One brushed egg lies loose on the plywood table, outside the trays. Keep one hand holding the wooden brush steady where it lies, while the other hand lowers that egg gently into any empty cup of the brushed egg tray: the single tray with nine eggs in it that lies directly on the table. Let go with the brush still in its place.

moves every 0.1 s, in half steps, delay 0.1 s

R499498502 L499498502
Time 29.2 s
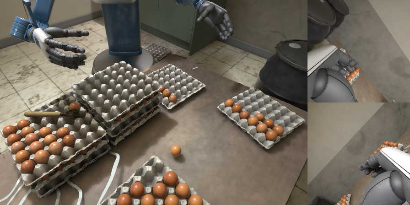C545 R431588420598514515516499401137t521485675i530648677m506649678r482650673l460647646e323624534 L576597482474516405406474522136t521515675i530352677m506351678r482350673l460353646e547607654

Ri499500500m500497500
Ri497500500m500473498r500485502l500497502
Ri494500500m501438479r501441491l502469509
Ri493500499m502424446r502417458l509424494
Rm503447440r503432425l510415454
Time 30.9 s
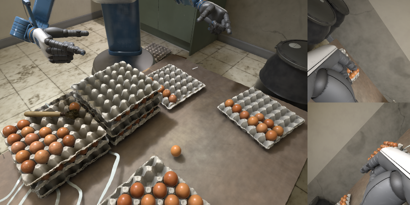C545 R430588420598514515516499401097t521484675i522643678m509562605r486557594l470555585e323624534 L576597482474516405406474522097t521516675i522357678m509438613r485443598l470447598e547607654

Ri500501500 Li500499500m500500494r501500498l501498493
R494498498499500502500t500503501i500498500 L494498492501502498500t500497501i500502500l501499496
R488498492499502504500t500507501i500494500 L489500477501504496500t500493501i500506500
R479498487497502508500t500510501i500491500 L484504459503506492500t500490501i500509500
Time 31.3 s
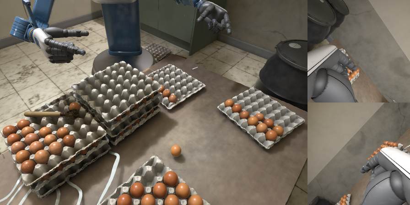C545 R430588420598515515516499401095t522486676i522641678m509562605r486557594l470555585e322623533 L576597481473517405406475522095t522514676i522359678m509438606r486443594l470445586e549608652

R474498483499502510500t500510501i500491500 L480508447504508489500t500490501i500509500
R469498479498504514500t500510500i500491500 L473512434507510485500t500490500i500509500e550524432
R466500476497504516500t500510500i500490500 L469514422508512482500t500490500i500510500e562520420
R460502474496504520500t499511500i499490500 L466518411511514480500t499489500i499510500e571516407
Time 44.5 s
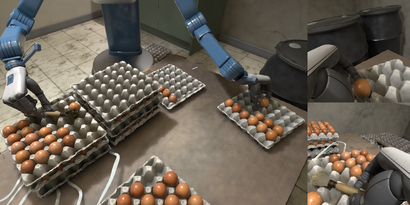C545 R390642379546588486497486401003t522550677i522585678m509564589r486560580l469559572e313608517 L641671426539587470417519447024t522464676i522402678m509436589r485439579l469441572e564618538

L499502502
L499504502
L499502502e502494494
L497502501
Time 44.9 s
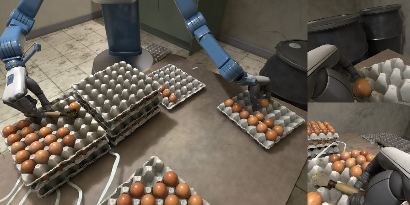C545 R390642379546588486497486401003t522550677i522585678m509564589r486560580l469559572e313608517 L642673426540587470417519447024t522464676i522402678m509436589r485439579l469441572e564618538

L497502501
L497504501
L499504502
L499494502
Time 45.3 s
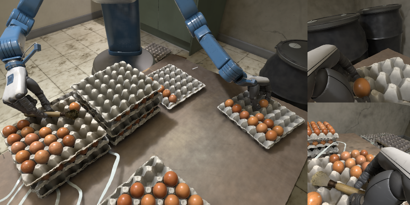C545 R390642379546588486497486401003t522550677i522585678m509564589r486560580l469559572e314608517 L642673426540587470417519447024t523463676i522401678m509436589r485439579l469441572e564618538

Lt499492498i501510498
hold
hold
L497496501
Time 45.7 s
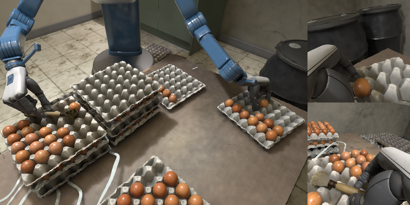C545 R390642379546588486497486401003t522550677i522585678m509564589r486560580l469559572e313608517 L642673426539587470417519447024t522464676i522402678m509436589r485439579l469441572e565618538

hold
Lt500495499i501505499
Lt500499500i500501500
Lt500501500i500499500
Lt500501500
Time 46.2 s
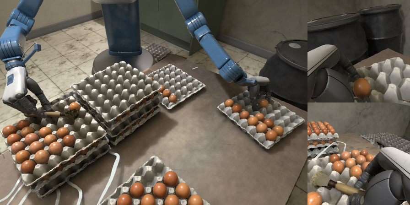C545 R390642379546588486497486401003t522550677i522585678m509564589r486560580l469559572e313608517 L641673426540587470417519447025t523465676i522400678m509436589r485439579l469441572e564618538

Lt500501500i500499500
Lt500502500
Lt500505500i500496500
Lt499507500i500494500m500502507r500502506l501502505
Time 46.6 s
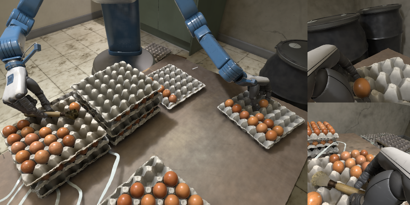C545 R390642379546588486497486401003t521550677i522585678m509564589r486560580l469559572e313608517 L641673426539587470417519447029t523467676i522398678m509436589r485439579l469441572e564618538

Li500496500m500503510r500502505l500502505
Lm500502511r500503509l501503508
L499490502m500500508r500500506l500501505
L497480503m500499506r500500505l500499504
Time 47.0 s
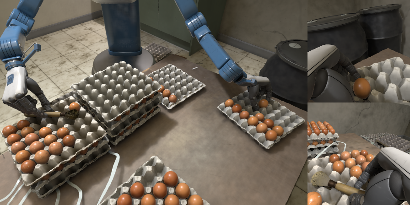C545 R390642379546588486497486401003t522550677i522585678m509564589r486560580l469559572e313608517 L641673426539587470417519447035t522472676i522394678m509439602r486442589l469444580e564618538

L494464506r500500503l501500502
L489448509r500500503l501500502
L484434518m500500501r500501502
Rt500511497i502490497r500501499 L477420526r500501502l501501502
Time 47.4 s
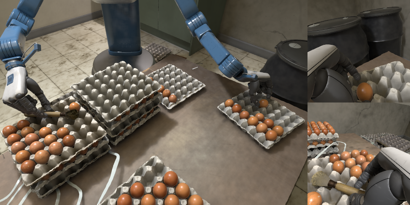C545 R390642379546588486497486401003t522550677i522585678m509564589r486560580l469559572e313608517 L639664428540587469417519447035t522473676i522394678m509438605r486442592l469444583e566618541

L469416536e517500533
L461414542e518500535
Rt500506498i500494498 L456420549e515502537
Rt500501500i500499500 L456428549e510504533
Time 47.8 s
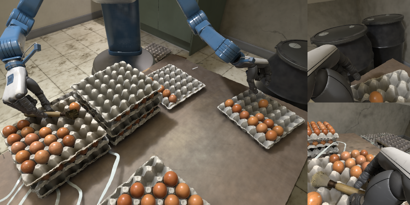C545 R390642379546588486497486401004t521550677i522585678m509564589r486561579l469559572e314608517 L632648436540586469417519447035t522473676i522394678m509438605r486443594l470445584e570619550

Rt500499500i500501500 L460438546e507502530
Ri500501500 L463452542e505502523
R497494501t500499500i500501500 L469462536
R497484503i500501500 L476472528
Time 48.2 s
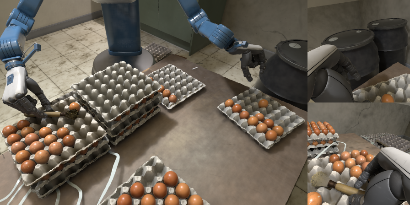C545 R390642379546588486497486401006t521548677i522587678m509564589r486561579l469559572e313607517 L625638444540586469417519447035t522473676i522394678m509438605r486443594l470445584e571619556

R494466506t500496500i499505500 L483480520
R494452511t500491500i499508500m500497505r500498506l501498505
R492438518t500488500i499510500m500499505r500498505l500498505
R492428531t500491499m500500508r500497510l501497508
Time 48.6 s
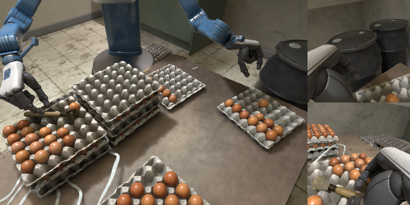C545 R389634381546588486496486401018t521540677i522595678m509562593r486559584l469557576e310605517 L623635446540587469417519447035t522473676i522394678m509438605r486443594l470445584e571620558

R489422545i500503500m500500505e470484513
R493422561i500499500r500500505l500500504e468488521
R494430570m500498506r500500503l500500503
R498440571i500499500m499499507r500500503
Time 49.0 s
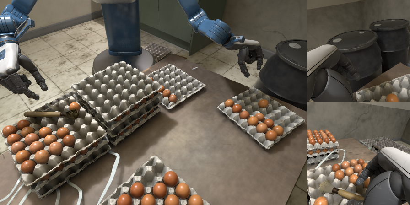C545 R387619392546587485496485401023t521536676i522598678m509562599r486558591l469556582e303602522 L623636446539587470417519447035t522473676i522394678m509438605r486443594l470445584e571620558

R499454567m499499505l501500502
R500466559m500501503
R498472550l501500501
R499480540m500501501
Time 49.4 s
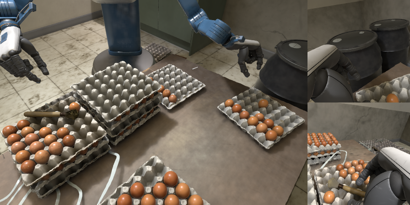C545 R387611403546588485496485401023t521536676i522598678m509561605r486557593l470556584e297600527 L623635446539587470417519447035t522473676i522394678m509438605r486443594l470445584e571620558

R501488528
R499494515
hold
hold
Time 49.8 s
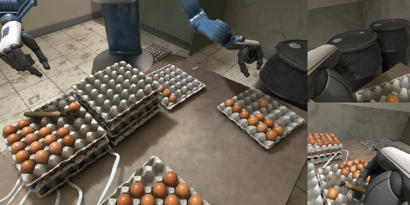C545 R388610407546588486496486401023t521536676i522598678m509562605r486557593l470556584e295599529 L623635446540587470417519447035t522473676i522394678m509438605r486443594l470445584e571620558

hold
hold
hold
hold
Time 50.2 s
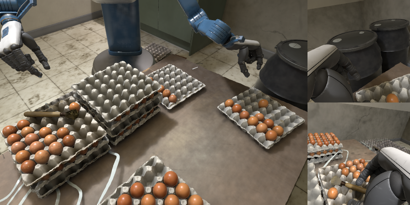C545 R388610407546588486497486401023t521536676i522598678m509562605r486557593l470556584e295599529 L623635446540587470417519447035t522473676i522394678m509438605r486443594l470445584e571620558

hold
hold
hold
hold
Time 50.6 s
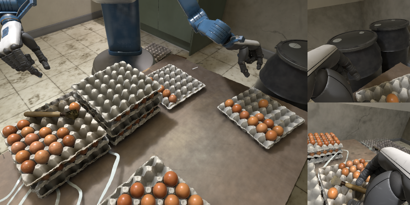C545 R387610407546588486497486401023t521536676i522598678m509562605r486557593l470556584e295599529 L623635446540587470417519447035t522473676i522394678m509438605r486443594l470445584e571620558

done
